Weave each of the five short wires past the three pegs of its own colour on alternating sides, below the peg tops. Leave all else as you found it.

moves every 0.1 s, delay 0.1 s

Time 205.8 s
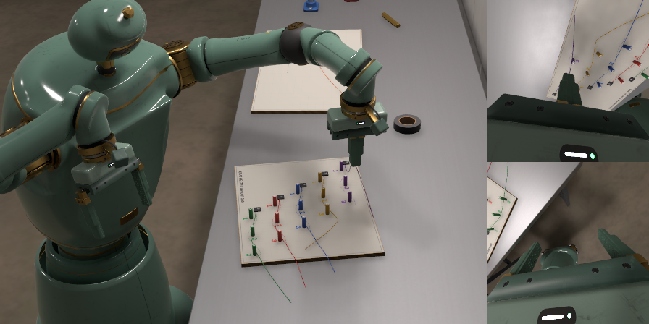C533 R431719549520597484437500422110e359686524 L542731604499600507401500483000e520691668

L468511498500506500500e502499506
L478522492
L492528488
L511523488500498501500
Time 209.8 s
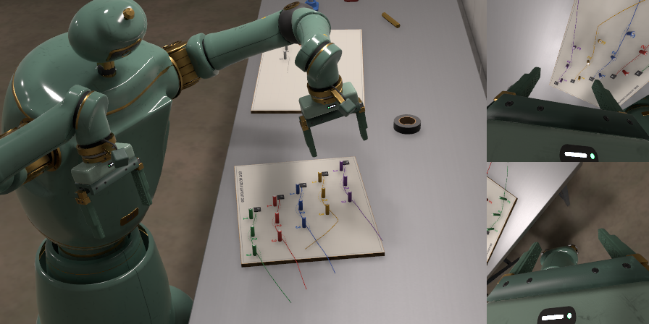C533 R431718549520597484437500422110e359686524 L535723610519598508404520482099e519683677

done
